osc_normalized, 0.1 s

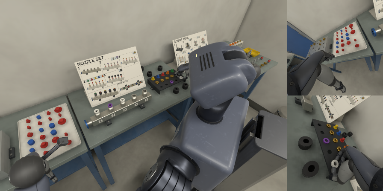R 335 -580 36, 0 0 -100, 95 32 0, 13, tips 17 26 107, 18 65 108, 6 44 74, -10 40 66, -21 39 59. L 470 389 168, 0 0 -100, -100 0 0, 96, tips 15 12 123, 21 -106 124, 4 -106 125, -13 -107 122, -28 -104 102. Base. Camera 56 359 761, 39 -60 -70, -83 -56 1

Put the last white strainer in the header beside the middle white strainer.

[0.000, 0.000, 0.000, 0.000, 0.000, 0.000, 0.76, 0.001, 0.009, 0.001, 0.004, -0.010, -0.002, 0.000, -0.001, -0.008, 0.000, 0.000, -0.012, -0.001, -0.001, -0.008, 0.000, 0.000, 0.000, 0.000, 0.000, 0.000, -1.00, 0.000, 0.000, 0.000, 0.000, 0.000, 0.000, 0.000, 0.000, 0.000, 0.000, 0.000, 0.000, 0.000, 0.000, 0.000, 0.000, 0.000, 0.000]
